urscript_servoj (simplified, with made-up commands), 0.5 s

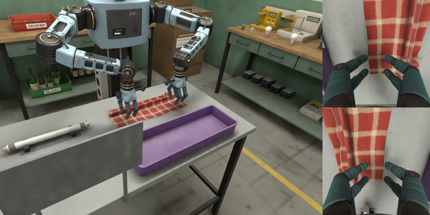R joints 79 42 -100 106 77 -76 66, 430 -143 56, 0 0 -100, 100 0 0, 35, tips 19 -26 131, 19 26 131, -19 26 131, -19 -26 131. L joints 82 41 -103 105 79 -74 67, 435 138 58, 0 0 -100, -100 0 0, 36, tips 18 26 131, 19 -26 131, -19 -26 131, -19 26 131. Torso joints 719. Base. Camera 1205 -506 673, -67 48 -56, 54 84 6
right: servoj([1.3702, 0.7410, -1.7393, 1.8587, 1.3382, -1.3257, 1.1565])
right: rq_move(174)
right: set_thumb([0.019, -0.026, 0.131])
right: set_index([0.019, 0.026, 0.131])
right: set_middle([-0.019, 0.026, 0.131])
right: set_ring([-0.019, -0.026, 0.131])
left: servoj([1.4288, 0.7113, -1.8006, 1.8340, 1.3788, -1.2878, 1.1609])
left: rq_move(173)
left: set_thumb([0.018, 0.026, 0.131])
left: set_index([0.019, -0.026, 0.131])
left: set_middle([-0.019, -0.026, 0.131])
left: set_ring([-0.019, 0.026, 0.131])
set_torso([0.719])
set_base([0.000, 0.000, 0.0000])

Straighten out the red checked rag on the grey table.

right: servoj([1.2899, 0.7016, -1.7736, 1.7757, 1.2690, -1.2465, 1.1431])
right: rq_move(173)
right: set_middle([-0.019, 0.025, 0.131])
right: set_ring([-0.019, -0.026, 0.132])
left: servoj([1.3661, 0.6606, -1.8559, 1.7363, 1.3305, -1.1957, 1.1431])
left: rq_move(174)
left: set_thumb([0.018, 0.025, 0.131])
left: set_middle([-0.019, -0.025, 0.131])
